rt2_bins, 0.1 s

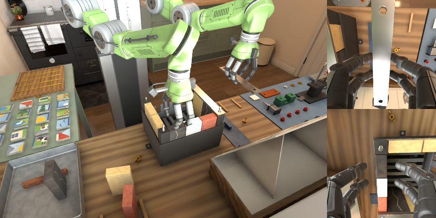R 570 25 211, 0 -1 -100, -100 1 0, 51, tips 19 -33 146, 18 33 147, -18 33 146, -18 -34 147. L 483 338 237, 0 -1 -100, 1 100 -1, 26, tips 18 21 146, 18 -21 145, -18 -21 146, -18 21 146. Base. Camera 979 -189 631, -71 29 -64, 39 92 -1

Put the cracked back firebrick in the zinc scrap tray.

0 128 128 117 128 128 128 188 128 132 128 128 124 128 128 124 128 128 132 128 128 128 128 128 128 128 234 128 128 128 128 128 128 128 128 128 128 128 128 128 128 128
